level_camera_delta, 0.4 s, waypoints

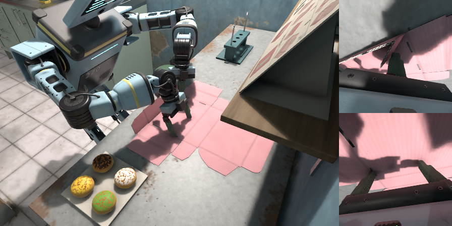R 27 641 632, 30 93 -20, 56 -1 83, 110. L 34 617 806, -3 94 -34, 97 11 22, 0. Camera 657, -2 67 74, 100 3 0

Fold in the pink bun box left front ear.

R500522500501499503501 L476501497499492503501
